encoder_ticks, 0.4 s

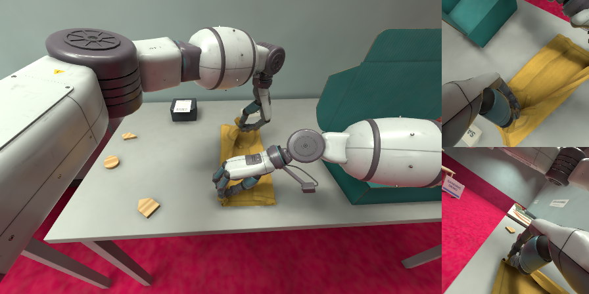R joints 117 63 -101 127 120 -26 -50, 540 -49 43, 2 39 -92, 7 92 39, 0, tips 23 52 151, 32 68 154, 6 65 152. L joints 130 -1 -102 60 100 -84 -47, 806 -146 91, 19 60 -78, 23 74 63, 0, tips 22 -53 151, 30 -69 154, 6 -66 152. Torso joints 334. Base. Head -5 42. Camera 248 -8 490, 74 -7 -67, -9 -100 0
3379,2760,895,3488,3409,1749,1482,0,23,52,151,32,68,154,6,65,152,3528,2032,889,2736,3188,1090,1517,0,22,-53,151,30,-69,154,6,-66,152,334,0,0,2048,1990,2526

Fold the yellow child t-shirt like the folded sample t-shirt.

3286,2788,961,3478,3513,1760,1342,0,25,73,142,29,51,147,7,62,151,3469,1998,937,2724,3061,1042,1474,0,25,-73,142,29,-52,147,6,-61,150,334,0,0,2048,1989,2525
